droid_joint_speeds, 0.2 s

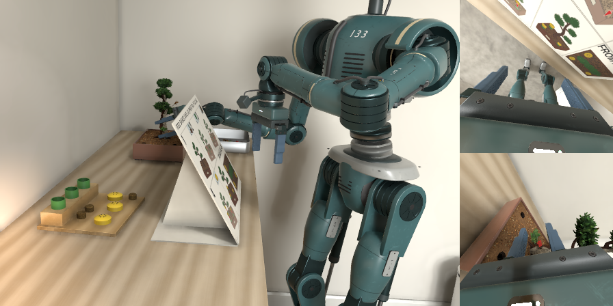R joints -3 18 7 108 -29 -54 -33, 496 -466 967, 71 -61 -36, 19 -33 93, 38. L joints 72 27 -80 116 -103 98 -94, 360 59 1019, 0 0 -100, 0 -100 0, 110. Torso joints 497. Base. Camera 895 1039 1317, -39 -88 -26, -92 39 5

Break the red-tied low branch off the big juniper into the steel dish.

[-0.02, 0.00, 0.01, 0.00, 0.00, 0.02, 0.01, 1.00, 0.00, 0.00, 0.00, 0.00, 0.00, 0.00, 0.00, 0.00, 0.000, 0.000, 0.000, 0.00]
